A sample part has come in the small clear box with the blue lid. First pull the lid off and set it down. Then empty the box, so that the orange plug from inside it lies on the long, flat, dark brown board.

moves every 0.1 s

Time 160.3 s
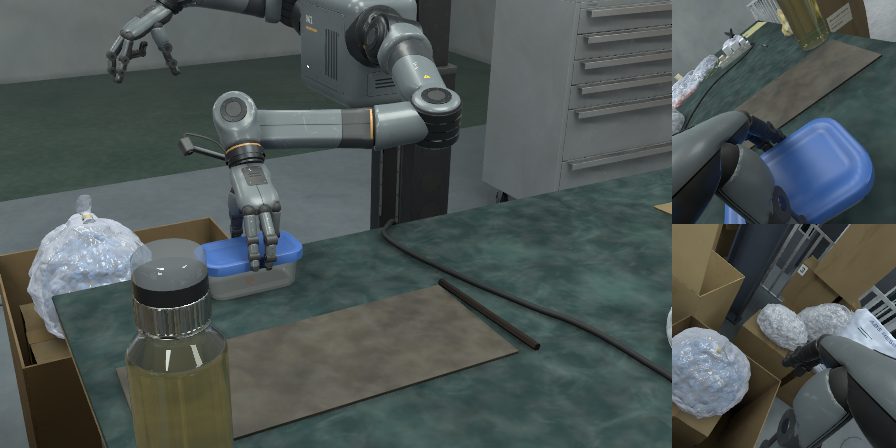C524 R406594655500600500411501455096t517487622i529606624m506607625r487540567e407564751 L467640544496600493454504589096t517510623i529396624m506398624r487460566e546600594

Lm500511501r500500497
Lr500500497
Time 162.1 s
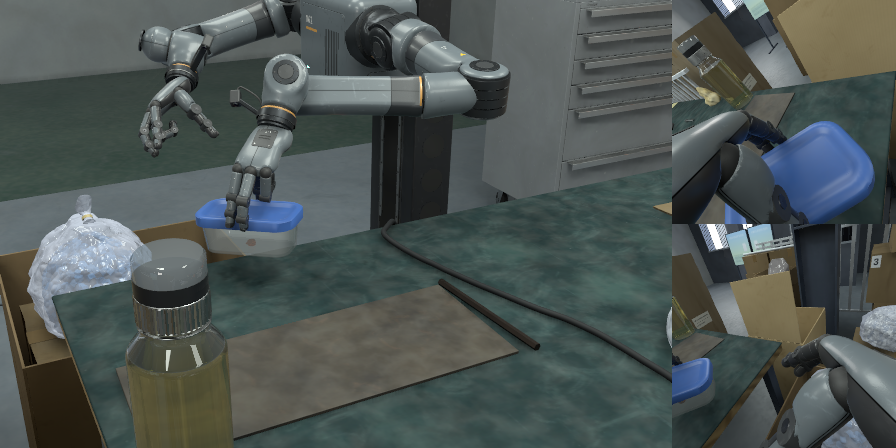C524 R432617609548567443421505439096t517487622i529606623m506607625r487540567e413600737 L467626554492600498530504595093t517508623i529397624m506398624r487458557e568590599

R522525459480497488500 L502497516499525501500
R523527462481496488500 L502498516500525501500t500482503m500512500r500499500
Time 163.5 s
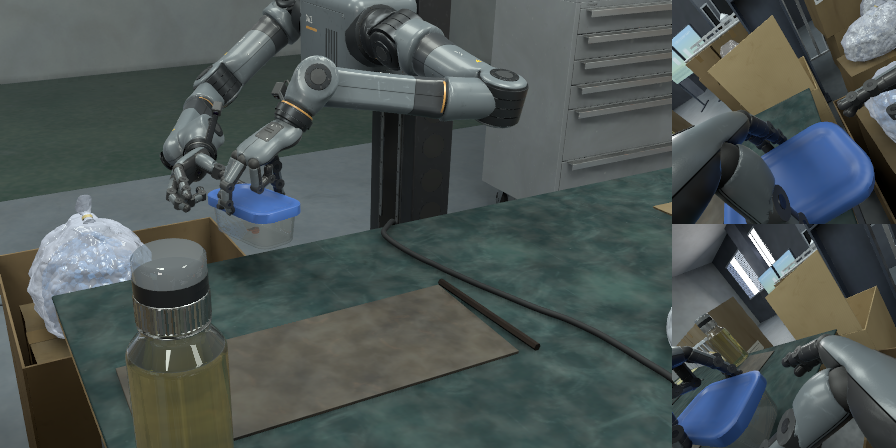C524 R446633586564529429425500433096t517487622i529606623m506607625r487540567e432619723 L468625563492600504574504567094t517508623i529397624m506398624r486457557e576595605

R514508483 L500496499504500501500
R518508478t500503501i500498501m500497500e519500478 L500497499503500501500
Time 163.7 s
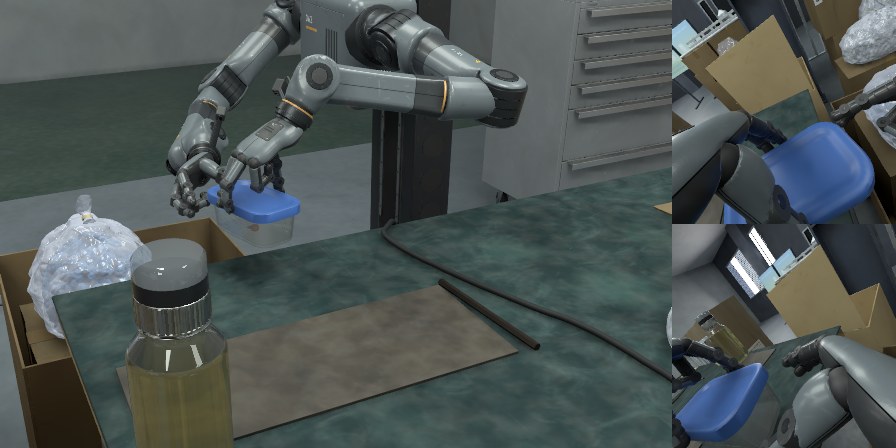C524 R448635584564529429426500433096t517487622i529606623m506607625r487540567e435620720 L468625563491599506574502567094t517508623i529397624m506398624r486457557e575595605

R520505477m500498500
R518502479t500514503i500493502m500493501r500500498
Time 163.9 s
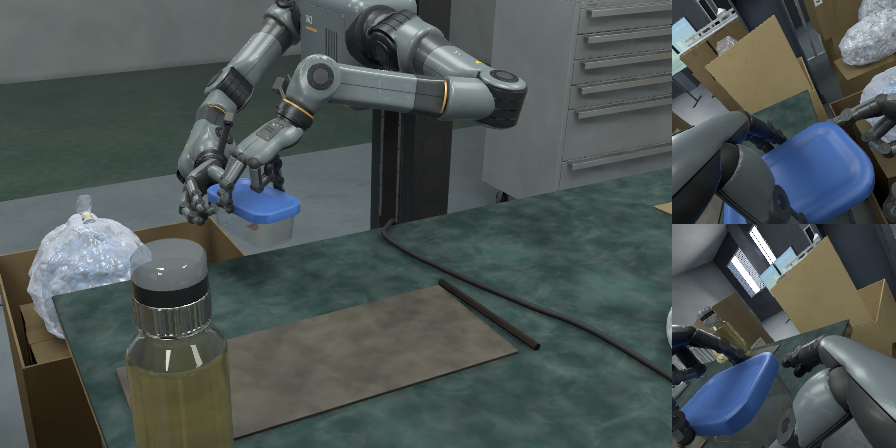C524 R454636577564529429426500433096t517489622i529605624m506605625r487540567e440620715 L468624563490599508574502567094t517508623i529397624m506398624r486457557e575595605

R513500485t500503501i500497501m500497500r500499500
R507501492t500510502i500494501m500494500r500500499e505493491
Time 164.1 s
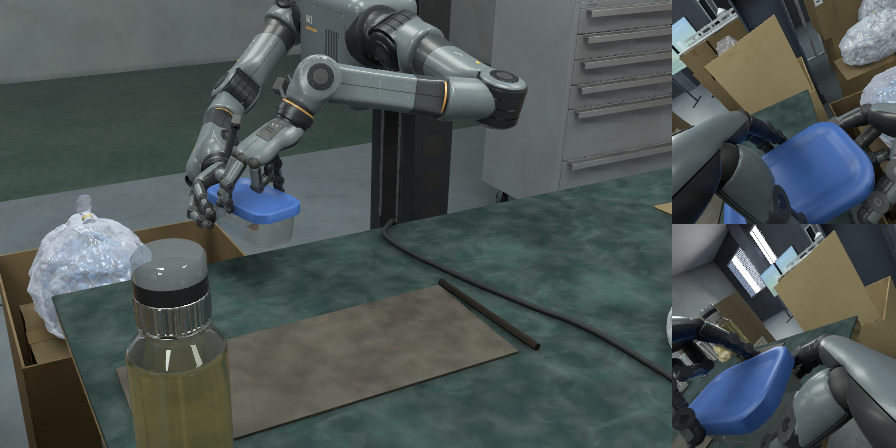C524 R457636574564529429426500433089t517496624i529601625m506602625r487540566e444620712 L468624563490599508574502567094t517508623i529397624m506398624r486457557e575595605

R502500497t500496499i500501500m500500499r500500501e499493496
Rm500501500e499497499
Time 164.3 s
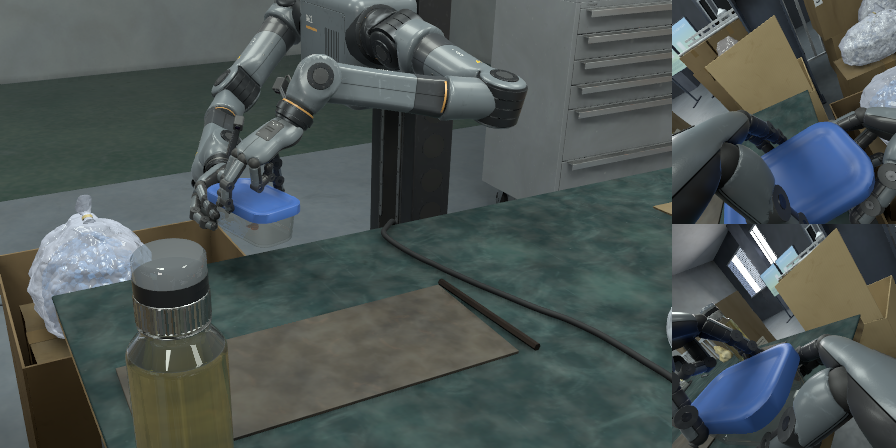C524 R458636573564529429426500433086t517497625i528599625m506600625r487540566e444618711 L468624563490599508574502567094t517508623i529397624m506398624r486457557e575595605

hold
Rt500502500i500498500m500497500
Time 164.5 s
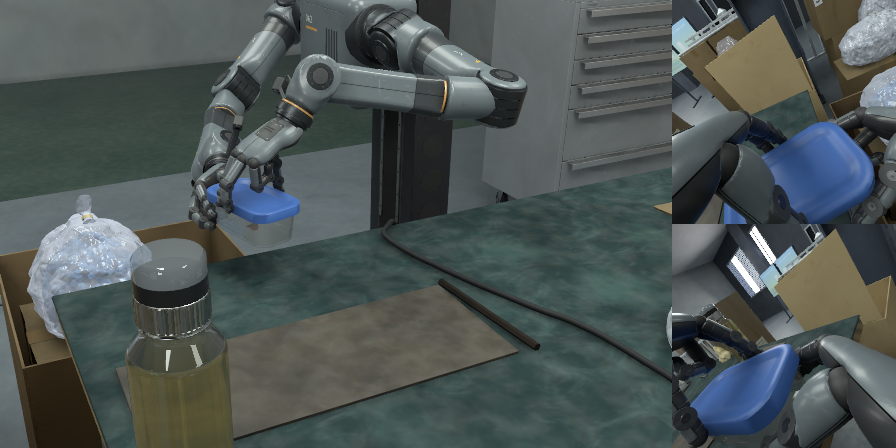C524 R457637573564529429426500433092t517493624i529602625m506602625r487540567e444618711 L468624563490599508574502567094t517508623i529397624m506398624r486457557e575595605

Rt500505500i500496500m500495500 Li500507502m499511501
Rt500505500
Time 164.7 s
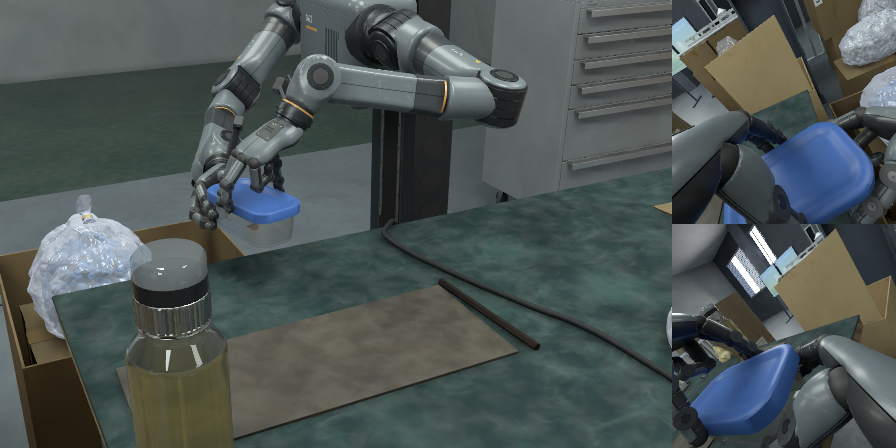C524 R457636573564529429425500433089t517494624i528600625m506600625r487540567e444618711 L468624563490599508574502567094t517508623i529397624m506398624r486457557e575595605

Rt500504500i500497500m500495500
Rt500504500i500496500m500495500
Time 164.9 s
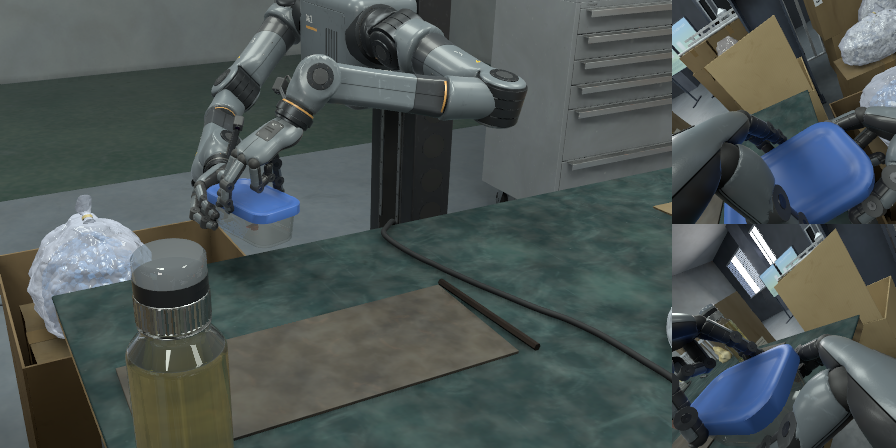C524 R457636573564529429425500433082t517498624i528597625m506596625r487540567e444618711 L468624563490599508574502567094t517508623i529397624m506398625r486457557e575595605

Rt500504500m500495500
Rt500504500i500497500m500495500
